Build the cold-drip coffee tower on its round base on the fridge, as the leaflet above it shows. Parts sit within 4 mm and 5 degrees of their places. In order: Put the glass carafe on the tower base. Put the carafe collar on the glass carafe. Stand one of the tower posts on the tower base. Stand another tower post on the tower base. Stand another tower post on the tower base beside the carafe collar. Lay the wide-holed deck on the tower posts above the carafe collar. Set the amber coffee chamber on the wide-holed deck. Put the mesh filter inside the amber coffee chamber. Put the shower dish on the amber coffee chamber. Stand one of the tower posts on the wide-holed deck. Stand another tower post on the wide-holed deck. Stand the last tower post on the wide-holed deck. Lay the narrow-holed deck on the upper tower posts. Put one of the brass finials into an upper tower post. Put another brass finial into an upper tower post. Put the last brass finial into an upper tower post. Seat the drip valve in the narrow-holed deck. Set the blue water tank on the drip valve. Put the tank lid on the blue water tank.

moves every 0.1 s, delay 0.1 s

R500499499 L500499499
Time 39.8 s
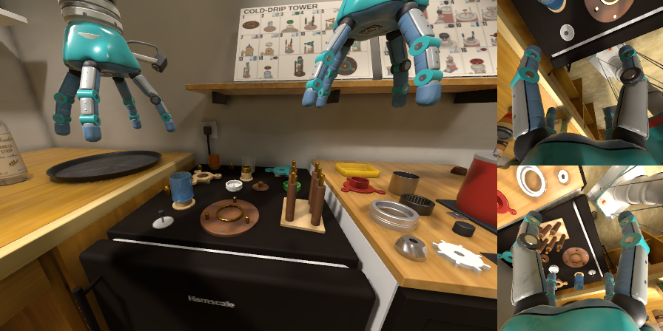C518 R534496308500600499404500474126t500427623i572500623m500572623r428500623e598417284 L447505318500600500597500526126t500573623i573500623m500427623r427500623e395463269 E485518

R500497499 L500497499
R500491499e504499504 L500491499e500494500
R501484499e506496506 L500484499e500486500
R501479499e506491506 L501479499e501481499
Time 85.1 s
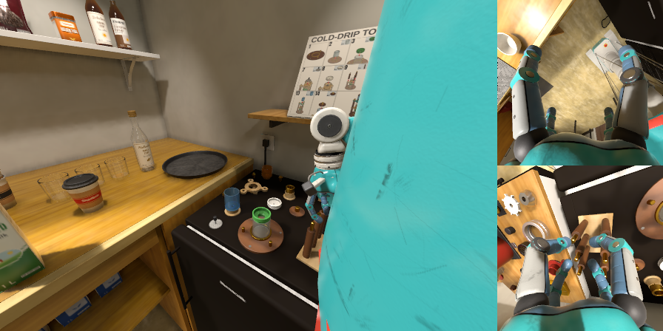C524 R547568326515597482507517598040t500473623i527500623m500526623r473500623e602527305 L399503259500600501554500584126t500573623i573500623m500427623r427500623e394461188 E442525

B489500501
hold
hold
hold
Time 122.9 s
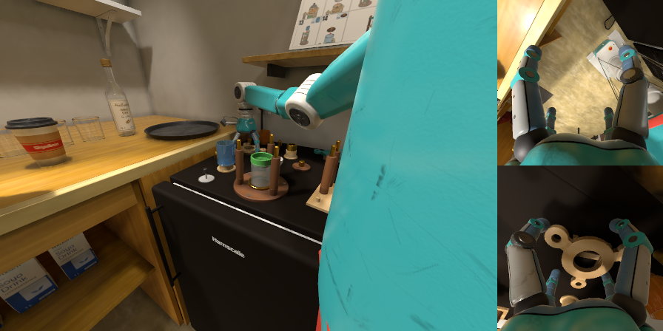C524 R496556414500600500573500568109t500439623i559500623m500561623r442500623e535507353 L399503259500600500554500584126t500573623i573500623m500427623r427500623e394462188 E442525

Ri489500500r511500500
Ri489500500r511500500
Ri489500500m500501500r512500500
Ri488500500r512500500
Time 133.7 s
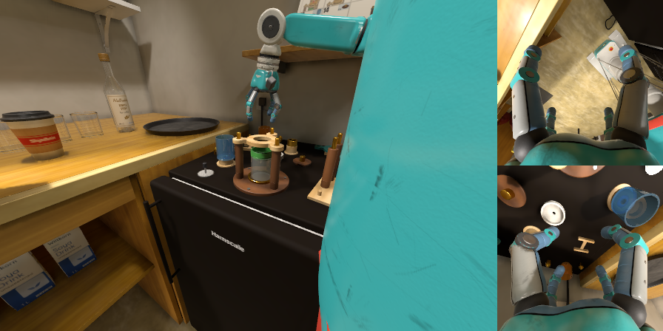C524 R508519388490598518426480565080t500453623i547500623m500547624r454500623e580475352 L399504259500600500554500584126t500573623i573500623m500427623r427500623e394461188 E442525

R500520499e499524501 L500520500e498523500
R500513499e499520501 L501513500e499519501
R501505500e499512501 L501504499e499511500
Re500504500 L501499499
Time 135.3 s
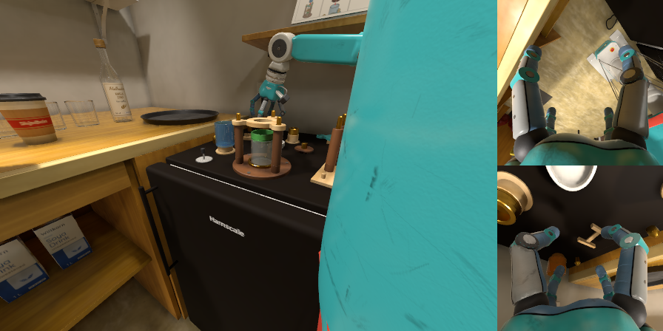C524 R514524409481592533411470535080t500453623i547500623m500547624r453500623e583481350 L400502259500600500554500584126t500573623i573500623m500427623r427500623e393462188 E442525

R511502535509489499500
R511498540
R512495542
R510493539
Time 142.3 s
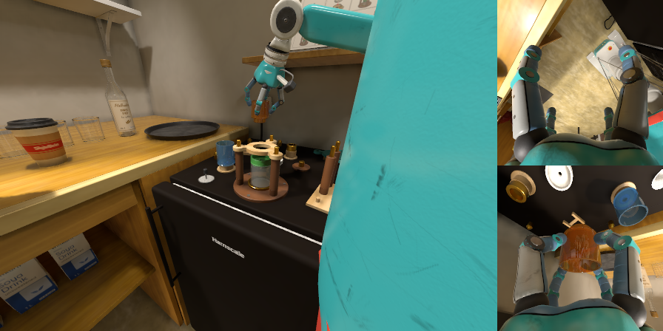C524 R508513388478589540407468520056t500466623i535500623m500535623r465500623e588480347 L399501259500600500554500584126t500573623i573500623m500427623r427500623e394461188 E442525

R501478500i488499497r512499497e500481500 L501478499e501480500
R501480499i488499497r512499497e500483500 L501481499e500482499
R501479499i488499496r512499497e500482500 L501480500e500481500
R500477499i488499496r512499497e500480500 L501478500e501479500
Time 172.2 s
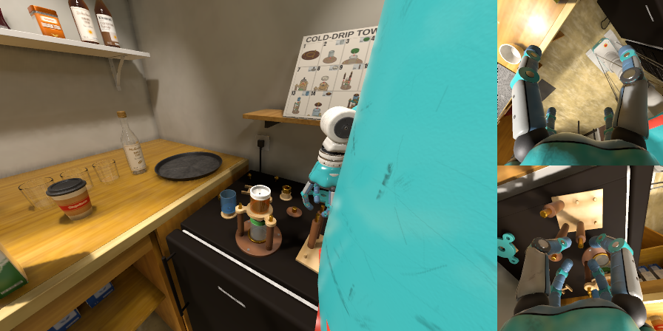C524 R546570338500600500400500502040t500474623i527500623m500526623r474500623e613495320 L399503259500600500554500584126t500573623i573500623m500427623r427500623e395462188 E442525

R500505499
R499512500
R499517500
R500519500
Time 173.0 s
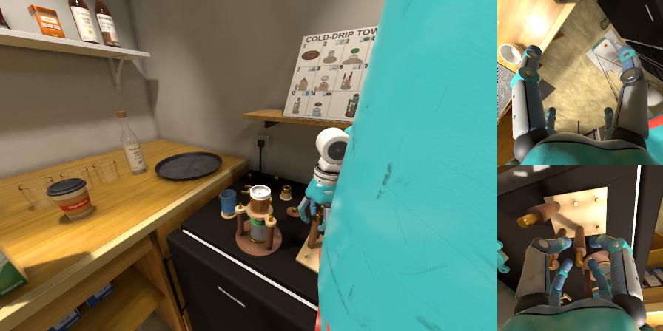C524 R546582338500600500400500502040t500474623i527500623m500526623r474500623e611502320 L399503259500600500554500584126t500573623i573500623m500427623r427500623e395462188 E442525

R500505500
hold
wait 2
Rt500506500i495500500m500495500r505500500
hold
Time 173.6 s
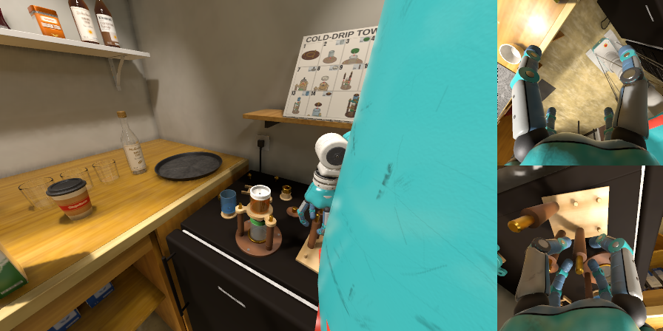C524 R546584338500600500400500502039t500474623i527500623m500526623r474500623e610504319 L399503259500600500554500584126t500573623i573500623m500427623r427500623e395462188 E442525

Rt500506500i495500500m500495500r505500500
Rt500506500i494500500m500495500r505500500
Rt500506500i495500500m500495500r505500500
Rt500506500i494500500m500495500r505500500
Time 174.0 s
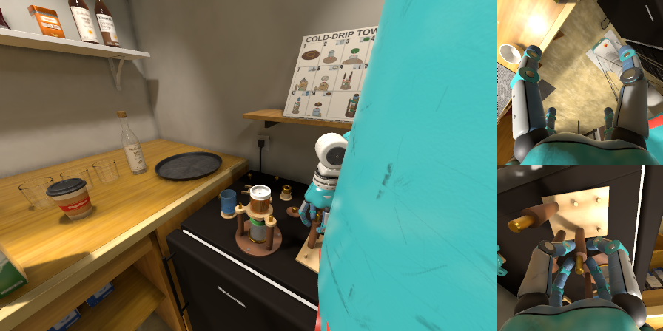C524 R546584338500600500400500502023t500483623i520500623m500520623r481500623e610504319 L399503259500600500554500584126t500573623i573500623m500427623r427500623e395462188 E442525

Rt500506500i494500500m500495500r506500500
Rt500506500i494500500m500495500r506500500
Rt500500499i494500499m500499499r501500499
Rt500503498i497500498m500496498r504500498
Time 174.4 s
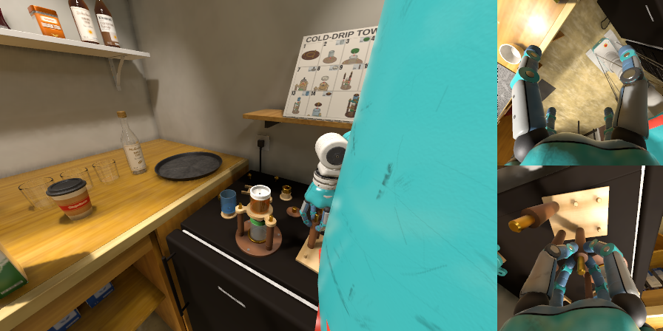C524 R546584338500600500400500502018t500487625i515500624m500518624r484500624e610504319 L399503259500600500554500584126t500573623i573500623m500427623r427500623e395462188 E442525

Rt500507496i493500496m500491496r509500496
Rt500510496i490500495m500487495r513500494
hold
Ri490500495
hold
Rm500488494
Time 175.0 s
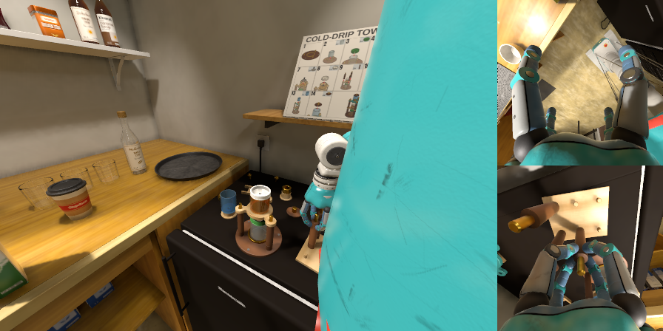C524 R546584338500600500400500502016t500488624i514500623m500517624r484500623e610504319 L399503259500600500554500584126t500573623i573500623m500427623r427500623e395462188 E442525

hold
R500495499
R500488500
R497481500
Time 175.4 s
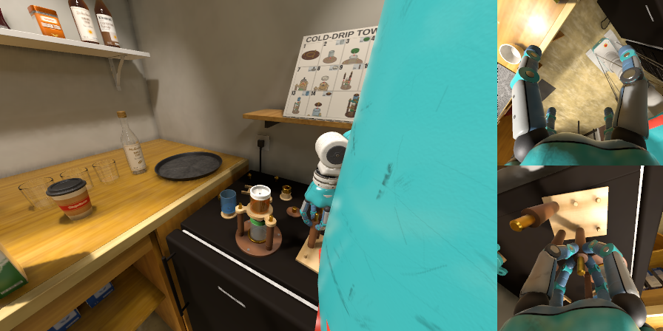C524 R546583338500600500400500502016t500487624i514500623m500517624r484500623e610504319 L399503259500600500554500584126t500573623i573500623m500427623r427500623e395462188 E442525

R491476500
R483472500
R475469500
R470466500
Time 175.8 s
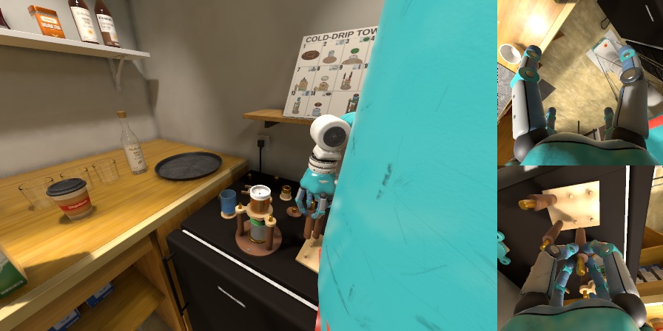C524 R540572338500600500400500502016t500487624i514500623m500517623r484500623e609500323 L399503259500600500554500584126t500573623i573500623m500427623r427500623e395462188 E442525

R468465499
R469465499
R469466499
R471470498
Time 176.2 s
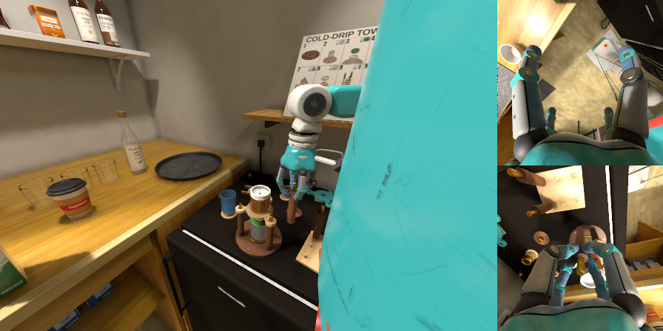C524 R526558338500600500400500502016t500487624i514500623m500517623r484500623e600500334 L399503259500600500554500584126t500573623i573500623m500427623r427500623e395462188 E442525

R475475498
R481480497
R486485497
R491491498
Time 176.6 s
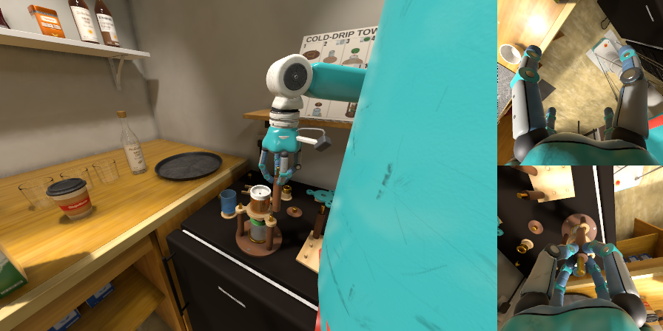C524 R516548337500600500400500502016t500487624i514500623m500517623r484500623e589500343 L399503259500600500554500584126t500573623i573500623m500427623r427500623e395462188 E442525

hold
hold
Rm499488495
Rm499488495
R500501499m499488495
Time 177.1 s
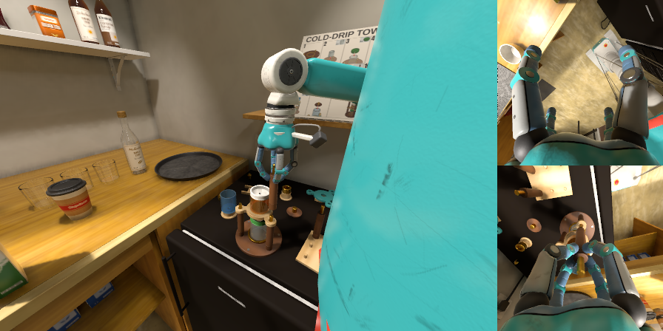C524 R514547337500600500400500501016t500487624i514500623m500517624r484500623e586500344 L399503259500600500554500584126t500573623i573500623m500427623r427500623e395462188 E442525

R500507498m499488494
R500511498m498488494e501510496
R501512499i491501496m498488494
R501510500m498488495
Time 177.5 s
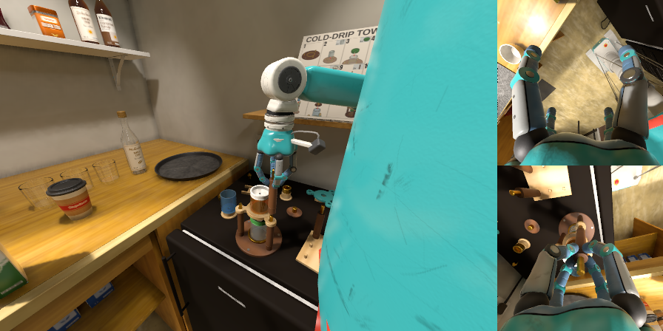C524 R514550337500600500400500502016t500487624i514500623m500517623r484500623e586502343 L399503259500600500554500584126t500573623i573500623m500427623r427500623e395462188 E442525

R501507500m498488495
R501505499i491501496m498488495
R501505499i491501496m498488494r512501494
R501506499i491501496m498488494r512501494
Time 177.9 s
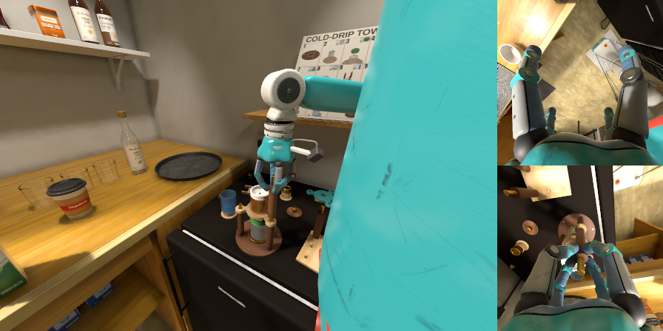C524 R514554337500600500400500502016t500488624i514500623m500517624r484500623e586504342 L399503259500600500554500584126t500573623i573500623m500427623r427500623e395462188 E442525

R501506499i491501496m498488495
R500505500i491501496m498488495r512501495
R500504500i491501496m498488495r512501495
Ri491501496m498488495r512501495
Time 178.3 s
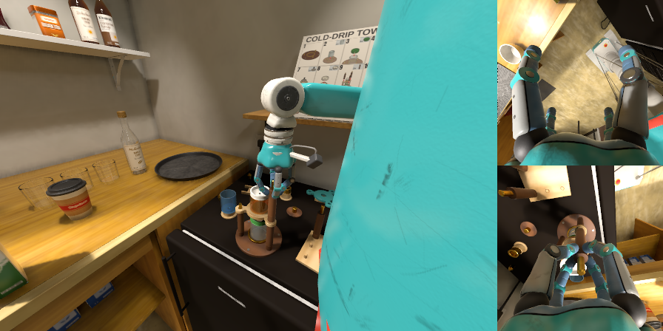C524 R514557337500600500400500502016t500488624i514500623m500517624r485500623e586506342 L399503259500600500554500584126t500573623i573500623m500427623r427500623e395462188 E442525

Ri491501496m498488495
R501500500i491501496m498488495
Ri491501496m498488494r512501494
Ri491501496m498488494r512501494
Rt500504498i495500498m499494497r506500497
Rt500501500i499500500m500500501r500500501
Rt500498500i502500500m500501500r499500500
Rt500497500i503500500m500503500r497500500
Rt500496499i504500499m500503499r497500499
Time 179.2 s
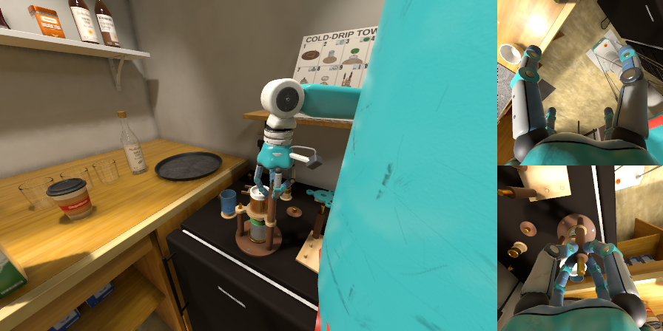C524 R514557337500600500400500502019t500486624i515500623m500519624r483500624e586506342 L399503259500600500554500584126t500573623i573500623m500427623r427500623e395462188 E442525

Rt500492500i507500500m500507500r493500500
Rt500493500m500504500r495500500
R501499499m500501500r497500500
hold
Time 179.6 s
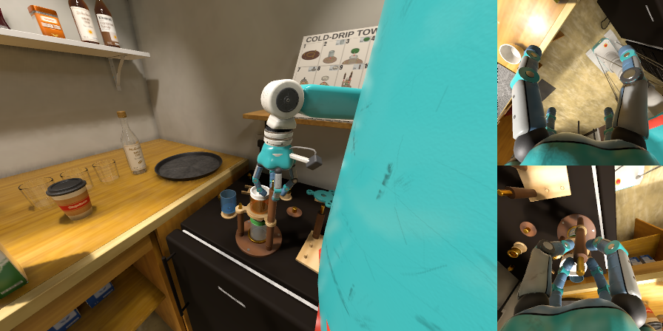C524 R514558337500600500400500502032t500478624i521500623m500523624r478500624e586506341 L399503259500600500554500584126t500573623i573500623m500427623r427500623e395462188 E442525

hold
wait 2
R500489500t500496500i504500500m500504500r496500500
R500479500
R501473500
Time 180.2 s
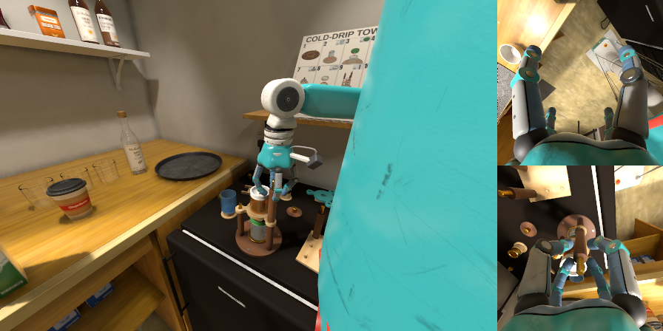C524 R514556337500600500400500501033t500477624i523500623m500523623r477500624e586505342 L399503259500600500554500584126t500573623i573500623m500427623r427500623e395462188 E442525

R502472500
R507478504500502500500
R513486508500505500500
R519495510500511500500e520496489
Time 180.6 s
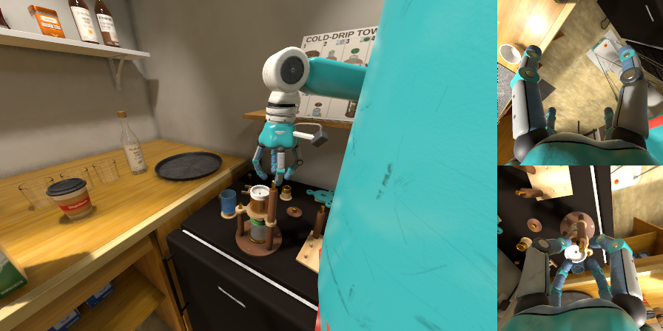C524 R516545338500600500400500504039t500474624i526500623m500526623r474500624e589498343 L399503259500600500554500584126t500573623i573500623m500427623r427500623e395462188 E442525

R524502509500516500500e524502483
R527508507500518500500
R528512505500519500500
R529514502500519500500
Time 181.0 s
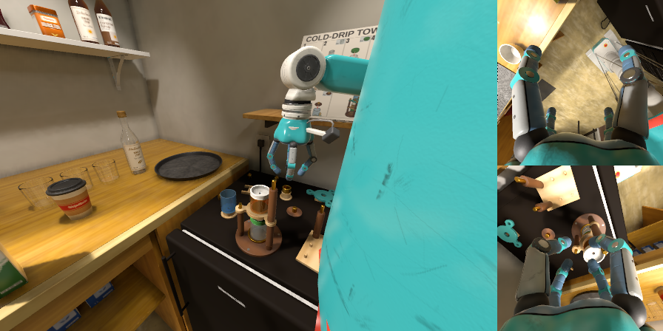C524 R525546342500600500403500524039t500473624i526500623m500526623r474500624e597498337 L399503259500600500554500584126t500573623i573500623m500427623r427500623e395462188 E442525

R530516501500519500500
R530517499500518500500
R530517497501518500500
R530517496501519500500
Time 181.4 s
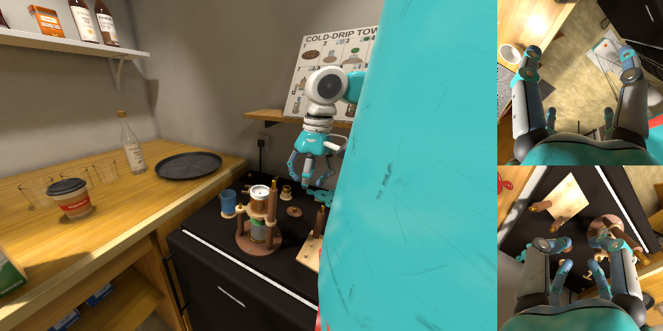C524 R538553342499600499414500551040t500473624i526500623m500526623r473500624e608501324 L399503259500600500554500584126t500573623i573500623m500427623r427500623e395461188 E442525

R530517495500519499500
R529517495500518499500
R529517495500518500500
R528516496500518500500
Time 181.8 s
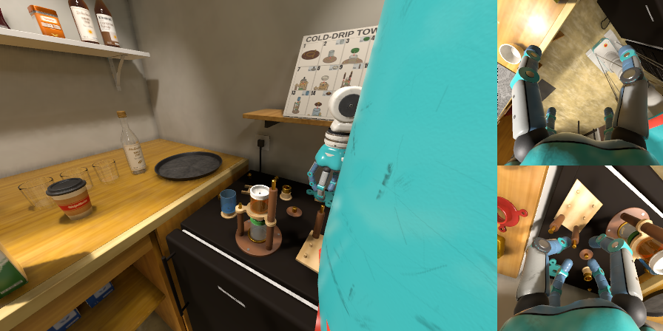C524 R551561340500600500432500573040t500473624i526500623m500526623r473500624e616504310 L399503259500600500554500584126t500573623i573500623m500427623r427500623e395462188 E442525

R527515496500517500500
R522512496500511500500
R516509498
R509504499
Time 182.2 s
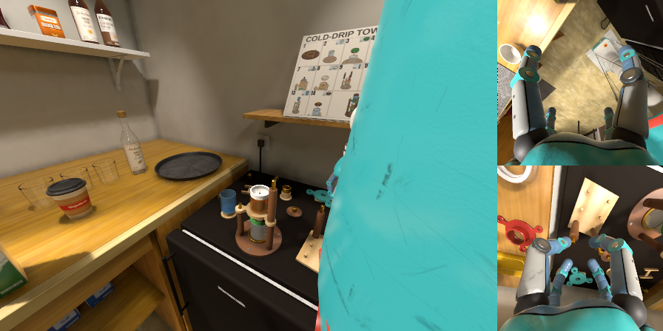C524 R562568339500600500451500587040t500473624i526500623m500526623r473500624e620505297 L399503259500600500554500584126t500573623i573500623m500427623r427500623e395462188 E442525

R503501499500500500500
hold
R500499500
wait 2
R500505499
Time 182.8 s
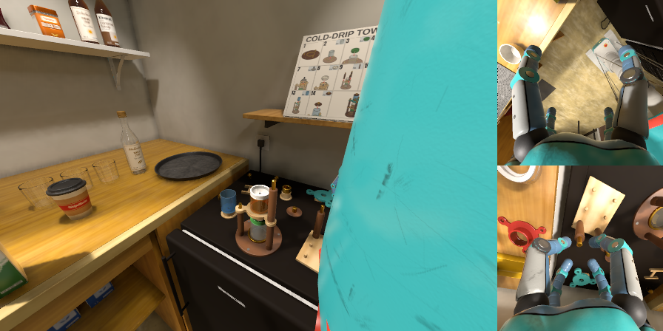C524 R564569339500600500451500587040t500473624i526500623m500526623r473500624e621505295 L399503259500600500554500584126t500573623i573500623m500427623r427500623e395462188 E442525

R500512498
R500517498
R500518499
R500519500
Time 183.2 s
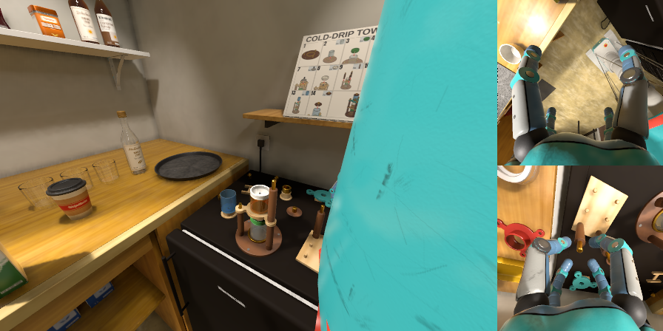C524 R564574338500600500451500587040t500473624i526500623m500526623r473500624e620507295 L399503259500600500554500584126t500573623i573500623m500427623r427500623e395462188 E442525

R501518500
R501514500
R500510500
hold
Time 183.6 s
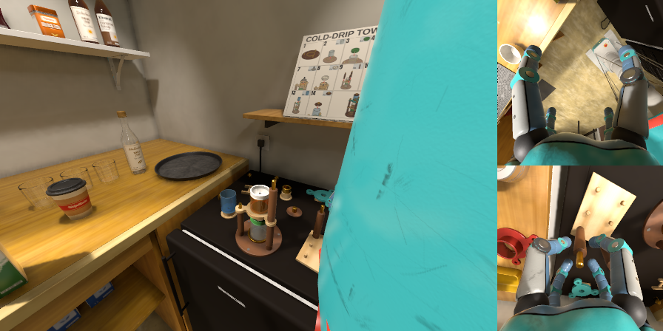C524 R564583338500600500451500587040t500473624i526500623m500526623r473500624e618511294 L399503259500600500554500584126t500573623i573500623m500427623r427500623e395461188 E442525

hold
hold
R501499499t500506500i494500500m500494500r506500500
hold
Rt500507500i494500500m500494500r506500500
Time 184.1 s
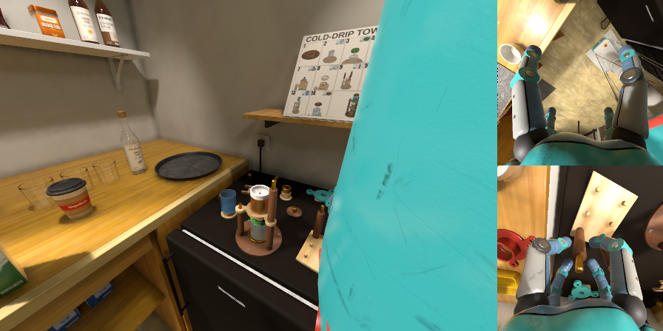C524 R564584338500600500451500587038t500475624i526500624m500526624r474500624e618511294 L399503259500600500554500584126t500573623i573500623m500427623r427500623e395462188 E442525

R500499500t500506499i494500499m500494499r507500499
Rt500506499i494500499m500494499r506500499
Rt500506500i494500500m500494500r506500500
Rt500505500i495500500m500495500r505500500
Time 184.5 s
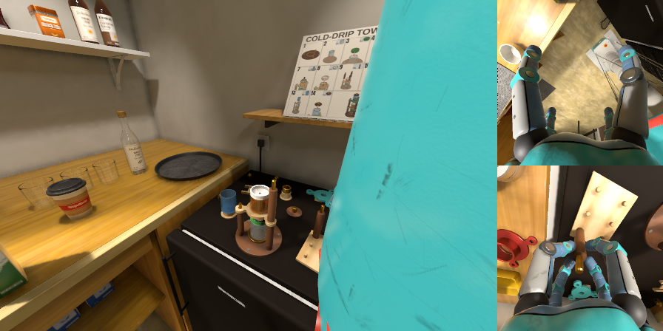C524 R564584338500600500451500587022t500483623i518500623m500518623r482500623e618511294 L399503259500600500554500584126t500573623i573500623m500427623r427500623e395461188 E442525

Rt500499500i495500500m500501500r503500500
Rt500503498i496500498m500495498r504500498
Rt500507496i492500495m500490495r509500495
Rt500509496i490500494m500488494r511500494
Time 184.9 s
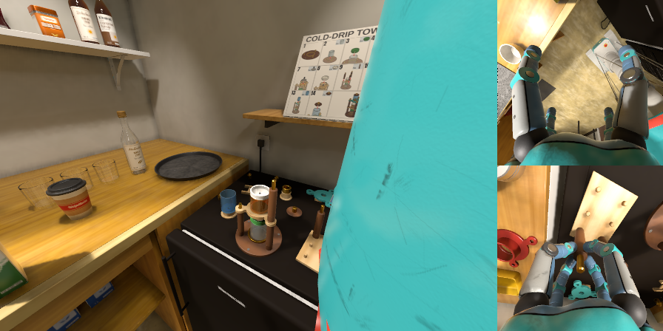C524 R564584338500600500451500587018t500485623i515500624m500516623r484500624e618511294 L399503259500600500554500584126t500573623i573500623m500427623r427500623e395461188 E442525

Rt500507497m500489495
hold
Ri491500496
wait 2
R501492500
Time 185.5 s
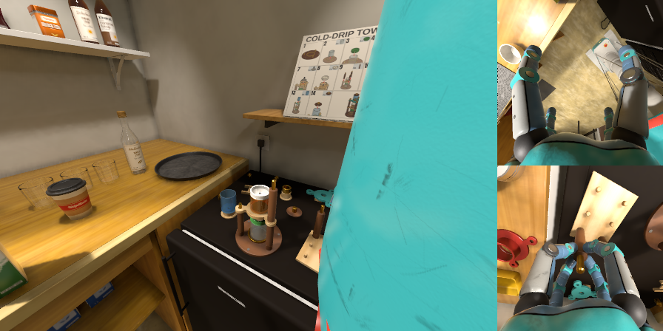C524 R564584338500600500451500587016t500486623i515500623m500515623r485500623e618511294 L399503259500600500554500584126t500573623i573500623m500427623r427500623e395461188 E442525

R500484500
R494479499
R487478499
R477477500
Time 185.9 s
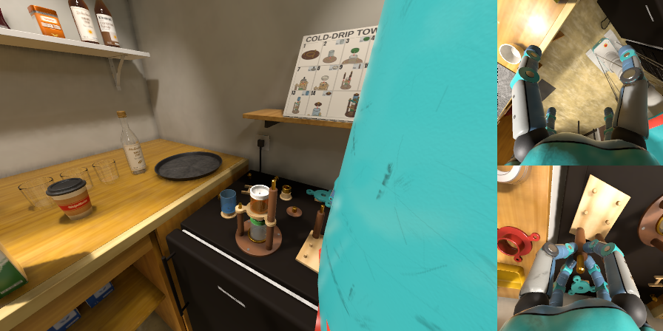C524 R562577338500600500451500587016t500486623i515500623m500515623r485500623e619509295 L399503259500600500554500584126t500573623i573500623m500427623r427500623e395462188 E442525

R468476501
R463475507
R462476513
R462477518
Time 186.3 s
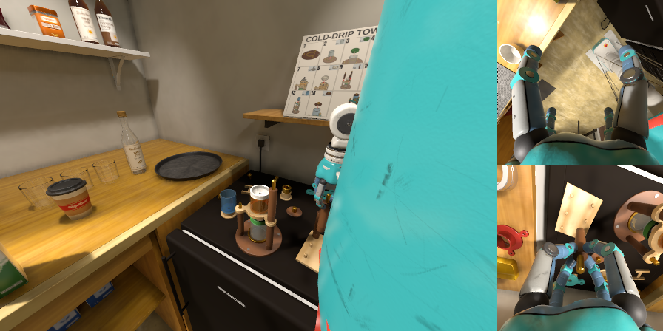C524 R548567340500600500451500587016t500486623i515500623m500515623r485500623e614512305 L399503259500600500554500584126t500573623i573500623m500427623r427500623e395462188 E442525

R463477521e472501543
R464477523e472492545
R465477523e472483545
R466477523e472480541
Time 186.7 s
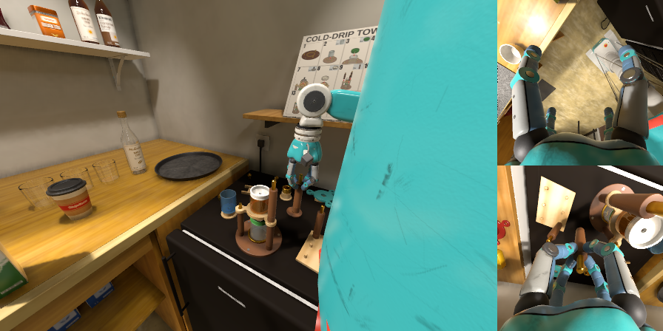C524 R532558350500600500451500587016t500486623i515500623m500515623r485500623e602512325 L399503259500600500554500584126t500573623i573500623m500427623r427500623e395461188 E442525

R468478523e472485533
R472481520e474483528
R476484516e479484522
R483488512e483492514 L501499499
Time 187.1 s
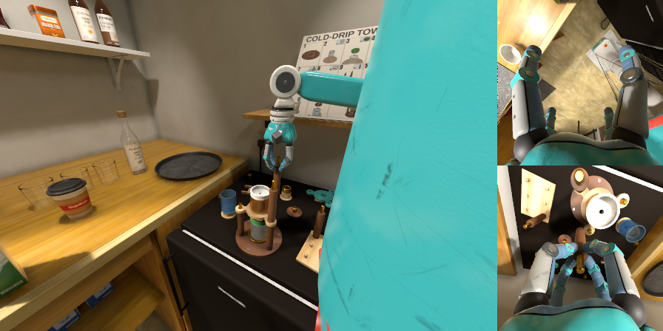C524 R518549359500600500451501587016t500486623i515500623m500515623r485500623e589504340 L399503259500600500554500584126t500573623i573500623m500427623r427500623e395462188 E442525

R489491508e488497508
R495495504
R499497501501500501500
hold
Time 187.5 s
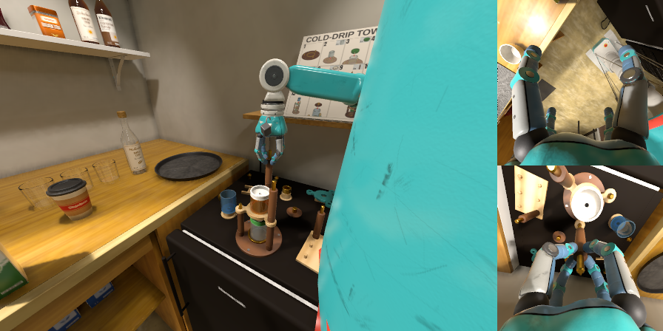C524 R514547362500600500451500587016t500486623i515500623m500515623r485500623e583501345 L399503259500600500554500584126t500573623i573500623m500427623r427500623e395462188 E442525

hold
R501501499
R502503499
R502505498
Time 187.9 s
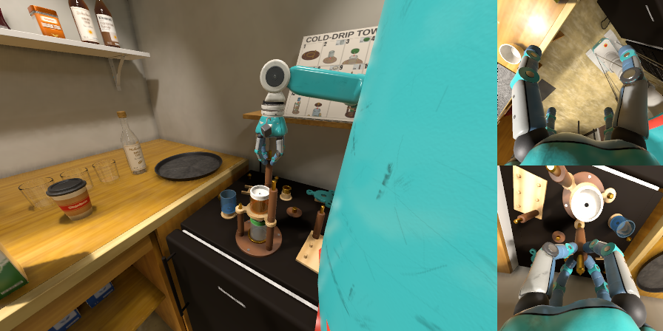C524 R514547362499600500451500587016t500486623i515500623m500515623r485500623e584502345 L399503259500600500554500584126t500573623i573500623m500427623r427500623e395462188 E442525

R501506498
R501509499
R501510500
R501508500
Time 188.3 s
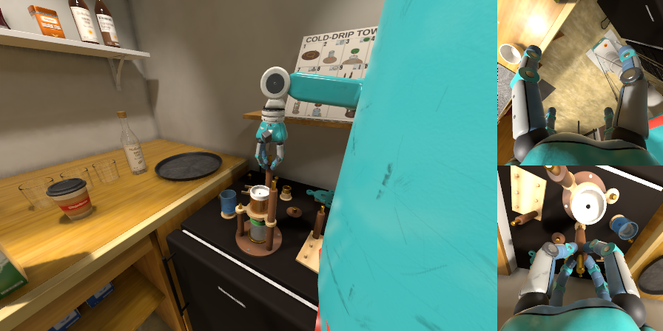C524 R514551362499600500451500587016t500486623i515500623m500515623r485500623e584503344 L399503259500600500554500584126t500573623i573500623m500427623r427500623e395462188 E442525

R501505499
R500505499
R500506499
R500506500
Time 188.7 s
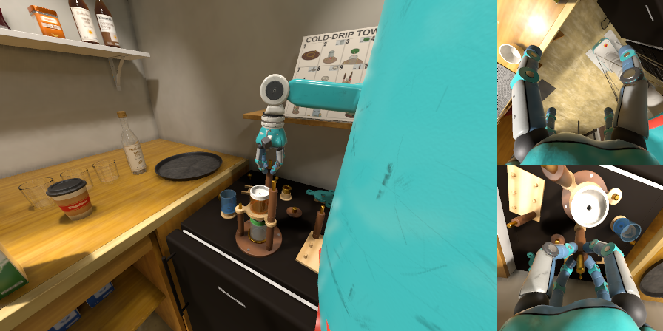C524 R514554362499600500451500587016t500486623i515500623m500515623r485500623e584505343 L399503259500600500554500584126t500573623i573500623m500427623r427500623e395462188 E442525

R501506500
R501504499
R501503499
hold
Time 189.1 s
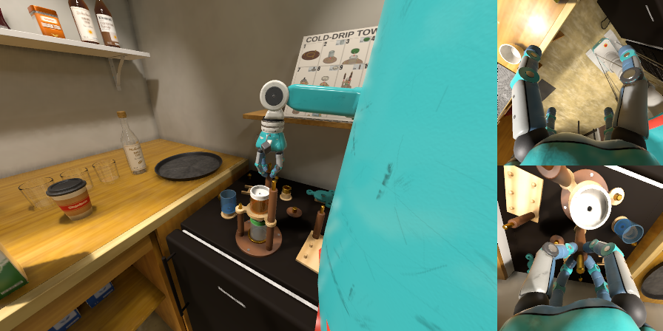C524 R514557362499600500451500587016t500486623i515500623m500515623r485500623e584506343 L399503259500600500554500584126t500573623i573500623m500427623r427500623e395462188 E442525

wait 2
Rt500503499i495500498m500495498r505500498
Rt500499500i499500500m500499500r501500500
Rt500498500i502500500m500502500r499500500
Rt500497500i503500500m500503500r497500500
Rt500497500i504500500m500504500r496500500
Rt500495500i506500500m500505500r494500500
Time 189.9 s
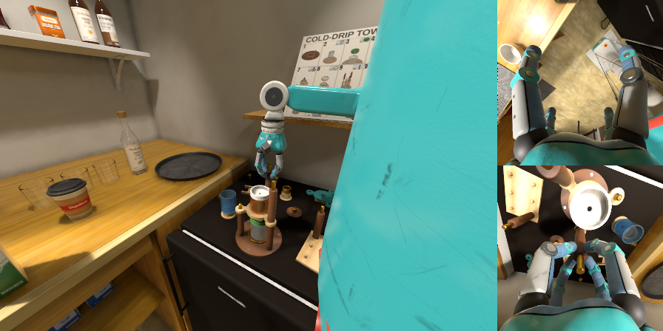C524 R514557362499600500451500587020t500484623i517500623m500517623r483500623e584506343 L399503259500600500554500584126t500573623i573500623m500427623r427500623e395462188 E442525

Ri504500500r496500500
Rt500497500i503500500r497500500
hold
Rt500499500
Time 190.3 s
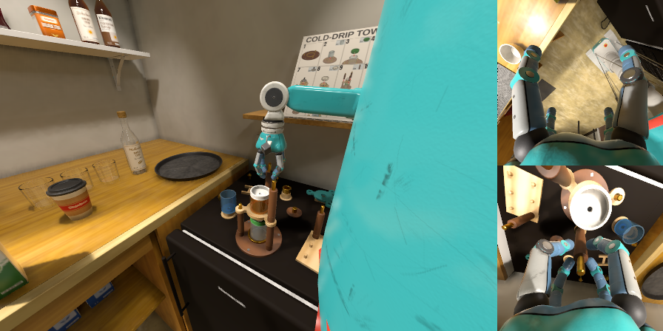C524 R514558362499600500451500587030t500478623i522500623m500522623r478500623e584506342 L399503259500600500554500584126t500573623i573500623m500427623r427500623e395462188 E442525

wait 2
R501491500t500495500i505500500m500505500r495500500
R501482500
R500475499i504500500m500504500r496500500
R501473499
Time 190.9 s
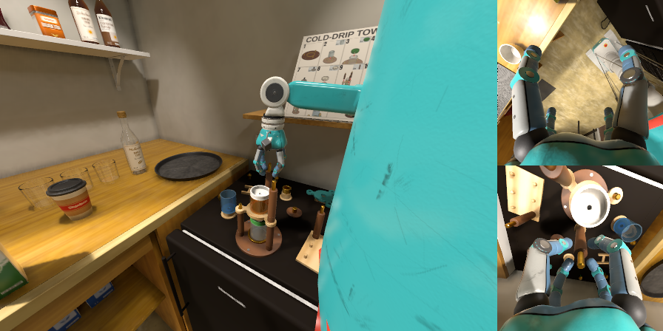C524 R514554362499600500451499587037t500475623i525500623m500525623r475500623e584505343 L399503259500600500554500584126t500573623i573500623m500427623r427500623e395462188 E442525

R506477499
R511485498
R519494496
R526502493
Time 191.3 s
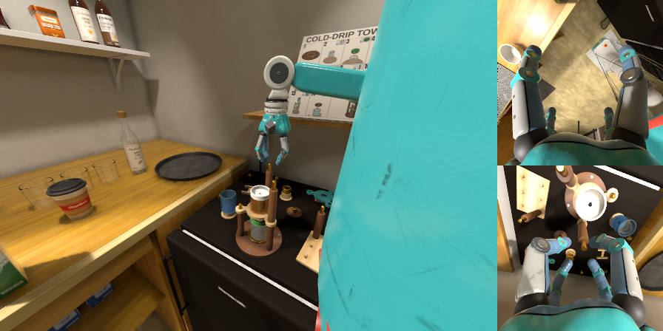C524 R517545361499600500451499587040t500473623i527500623m500527623r473500623e589499343 L399503259500600500554500584126t500573623i573500623m500427623r427500623e395462188 E442525

R531512490
R534520488
R535525486
R536527485
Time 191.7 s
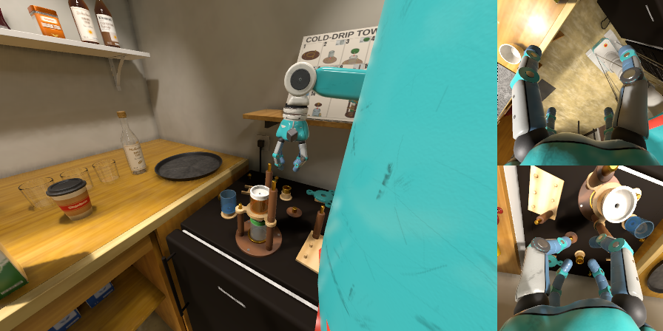C524 R529550358499600500451499587040t500473623i527500623m500527623r473500623e598500335 L399503259500600500554500584126t500573623i573500623m500427623r427500623e395462188 E442525

R535528485
R533527486
R529522488
R524518490
